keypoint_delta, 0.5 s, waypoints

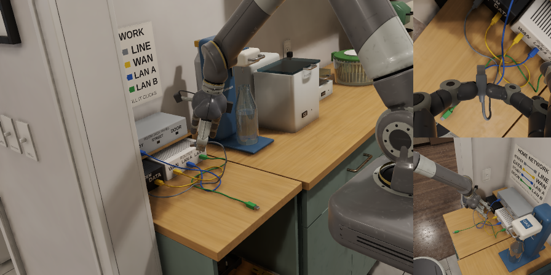R -68 493 1134, -28 96 9, 8 -7 99, 9, tips 0 -18 157, 30 95 176, 0 14 159, -30 95 176. Base. Camera 662, -4 38 92, 99 10 0

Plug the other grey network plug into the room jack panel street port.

R445501558503497535517499513t500511494i500500500m500483491r500500500 B500500500
